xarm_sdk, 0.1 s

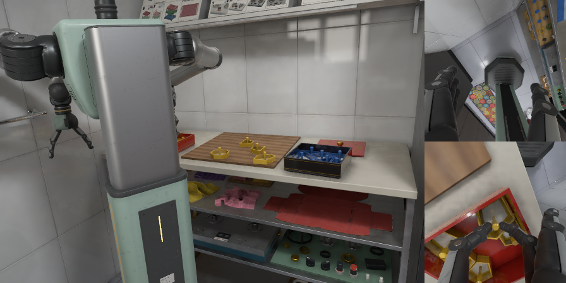R 513 -357 67, -3 11 -99, -6 99 11, 10, tips 0 -14 145, 23 91 139, 0 14 147, -23 91 139. L 372 135 166, 0 0 -100, -4 -100 0, 126, tips 0 76 145, 23 -74 147, 0 -74 147, -23 -74 147. Base. Camera -961 277 495, 82 -50 -27, -53 -84 -7
right.set_servo_cartesian([513.5, -356.6, 66.9, 173.6, -1.5, -176.2])
right.set_gripper_position(69)
right.move_thumb(0.0, -14.2, 145.2)
right.move_index(23.0, 91.0, 138.6)
right.move_middle(0.0, 13.7, 146.7)
right.move_ring(-23.0, 90.8, 138.6)
left.set_servo_cartesian([371.5, 135.1, 165.6, 180.0, -0.2, -2.4])
left.set_gripper_position(850)
left.move_thumb(0.0, 75.7, 144.9)
left.move_index(23.0, -74.0, 146.6)
left.move_middle(0.0, -74.0, 146.6)
left.move_ring(-23.0, -74.0, 146.6)
base.move(0.0, 0.0, 0.0)

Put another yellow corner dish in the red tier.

right.set_servo_cartesian([512.2, -353.8, 60.7, 173.6, -1.3, -176.2])
right.set_gripper_position(0)
right.move_thumb(0.0, -10.3, 144.0)
right.move_index(23.0, 94.8, 135.5)
right.move_middle(0.0, 7.9, 144.8)
right.move_ring(-23.0, 90.7, 138.6)
left.set_servo_cartesian([371.5, 135.2, 165.5, 180.0, -0.2, -2.4])
